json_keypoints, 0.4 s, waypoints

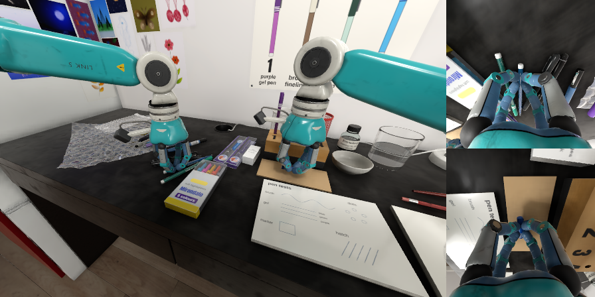R 486 -110 31, 1 1 -100, 50 -86 0, 8, tips 0 -10 120, 11 0 122, 0 12 122, -10 0 121. L 479 174 13, -1 0 -100, 4 100 0, 8, tips 0 10 122, 11 0 122, 0 -11 122, -10 0 122. Camera 168 11 252, 86 11 -50, 12 -99 0
{"right": {"points": [484.8, -110.5, 150.7, 478.9, -97.7, 30.8, 493.0, -122.0, 30.8], "thumb": [0.0, -9.9, 120.0], "index": [10.5, 0.0, 122.4], "middle": [0.0, 11.6, 122.2], "ring": [-10.0, 0.0, 120.8]}, "left": {"points": [479.8, 173.7, 133.2, 479.1, 188.0, 13.2, 478.0, 159.9, 13.1], "thumb": [0.0, 10.4, 122.1], "index": [10.9, 0.0, 122.0], "middle": [0.0, -11.1, 121.9], "ring": [-10.3, 0.0, 122.0]}}

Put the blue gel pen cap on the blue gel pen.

{"right": {"points": [458.7, -119.1, 175.9, 478.5, -104.6, 58.0, 496.0, -113.5, 61.6], "thumb": [0.0, 14.1, 102.0], "index": [-29.5, 2.0, 78.4], "middle": [1.0, -28.4, 80.2], "ring": [27.0, 2.0, 83.8]}, "left": {"points": [479.9, 173.6, 156.3, 478.5, 183.8, 36.3, 477.5, 163.8, 36.3], "thumb": [0.0, 4.4, 119.1], "index": [1.9, 0.0, 117.0], "middle": [-1.0, -2.1, 117.0], "ring": [-1.3, 0.0, 117.0]}}
